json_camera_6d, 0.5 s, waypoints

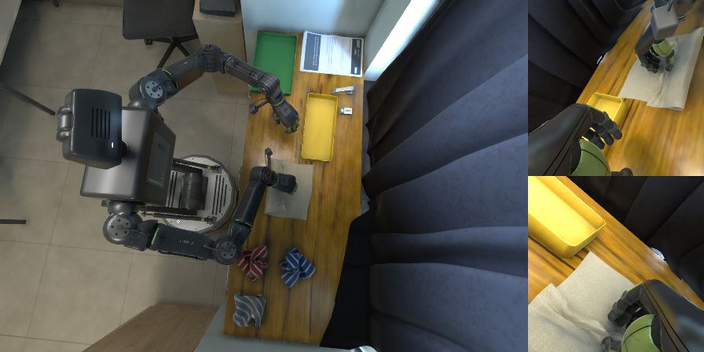R 94 31 1167, 0 20 98, 99 10 -2, 21, tips 15 29 125, 21 64 125, 4 64 125, -13 65 122, -28 66 109. L 83 -213 1131, 0 19 98, -72 -68 14, 39, tips 15 -20 124, 21 -74 125, 4 -74 125, -13 -75 122, -27 -77 109. Base. Camera 1922, 0 -20 -98
{"right": {"position": [0.094, 0.031, 1.167], "rotation": [0.102, -0.975, 0.197, 0.995, 0.100, -0.018], "gripper": 0.021, "thumb": [0.015, 0.029, 0.125], "index": [0.021, 0.064, 0.125], "middle": [0.004, 0.064, 0.125], "ring": [-0.013, 0.065, 0.122], "little": [-0.028, 0.066, 0.109]}, "left": {"position": [0.083, -0.213, 1.131], "rotation": [-0.694, 0.708, -0.135, -0.720, -0.680, 0.135], "gripper": 0.039, "thumb": [0.015, -0.020, 0.124], "index": [0.021, -0.074, 0.125], "middle": [0.004, -0.074, 0.125], "ring": [-0.013, -0.075, 0.122], "little": [-0.027, -0.077, 0.109]}, "base": [0.000, 0.000, 0.000]}

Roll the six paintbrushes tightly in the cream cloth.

{"right": {"position": [0.088, 0.037, 1.139], "rotation": [0.101, -0.975, 0.197, 0.995, 0.100, -0.019], "gripper": 0.032, "thumb": [0.015, 0.022, 0.124], "index": [0.021, 0.072, 0.125], "middle": [0.004, 0.072, 0.125], "ring": [-0.013, 0.072, 0.122], "little": [-0.027, 0.075, 0.109]}, "left": {"position": [0.083, -0.213, 1.131], "rotation": [-0.693, 0.708, -0.134, -0.721, -0.680, 0.134], "gripper": 0.040, "thumb": [0.015, -0.019, 0.124], "index": [0.021, -0.073, 0.125], "middle": [0.004, -0.073, 0.125], "ring": [-0.013, -0.074, 0.122], "little": [-0.027, -0.077, 0.109]}, "base": [0.000, 0.000, 0.000]}
